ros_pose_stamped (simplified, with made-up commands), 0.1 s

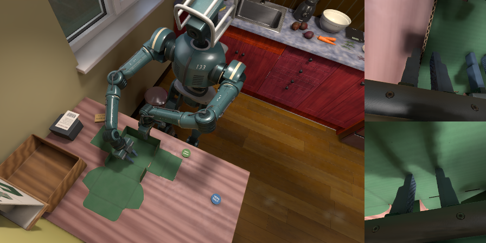R 566 -50 18, -6 46 -88, -99 -14 0, 31. L 435 -53 65, 16 2 -99, 98 14 16, 16. Base. Camera 797 298 1047, -49 -20 -85, -52 85 9
right_pose: {position: {x: 0.5663, y: -0.0498, z: 0.0179}, orientation: {x: -0.734, y: 0.634, z: 0.182, w: 0.160}}
right_gripper: {position: 0.0305}
left_pose: {position: {x: 0.4352, y: -0.0530, z: 0.0653}, orientation: {x: 0.652, y: 0.754, z: 0.060, w: 0.053}}
left_gripper: {position: 0.0162}
base: {forward: 0.0000, left: 0.0000, turn_left: 0.000}

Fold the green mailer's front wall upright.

right_pose: {position: {x: 0.5655, y: -0.0493, z: 0.0009}, orientation: {x: -0.735, y: 0.635, z: 0.179, w: 0.155}}
right_gripper: {position: 0.0307}
left_pose: {position: {x: 0.4453, y: -0.0506, z: 0.0618}, orientation: {x: 0.654, y: 0.756, z: 0.023, w: 0.022}}
left_gripper: {position: 0.0000}
base: {forward: -0.0001, left: 0.0000, turn_left: 0.000}
